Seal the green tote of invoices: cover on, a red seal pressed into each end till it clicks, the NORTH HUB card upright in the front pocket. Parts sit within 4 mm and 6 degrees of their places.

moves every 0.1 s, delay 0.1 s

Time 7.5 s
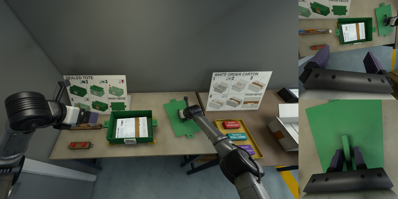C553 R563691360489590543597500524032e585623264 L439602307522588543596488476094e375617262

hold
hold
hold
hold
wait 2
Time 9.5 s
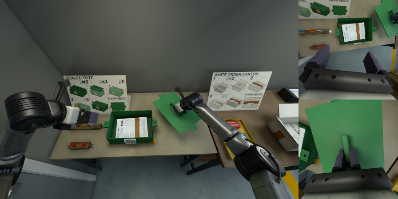C553 R544660354474590535581500559014e595614266 L439602307522588543596488476094e375617262

R452484487500480500500
R452487486500481501500
R453489485500481500500
R452492485500481500500
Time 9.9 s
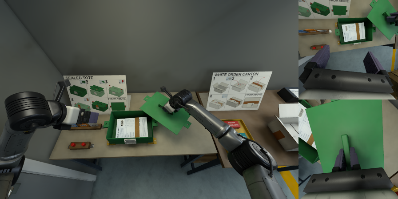C553 R525654348465590527561500579014e589612270 L439602307522588543596488476094e375617262

R452494486500481500500
R452497486500481501500
R452498485500481501500
R452501485500481500500
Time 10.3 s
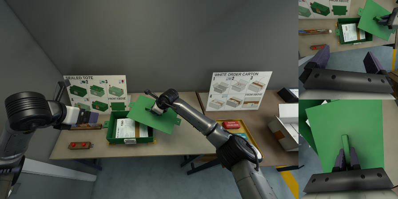C553 R505651342459590516537500593014e578611274 L439602307522588543596488476094e375617262

R452502485500481500500
R452506485500481500500
R454509486500483500500
R460513488500488500500
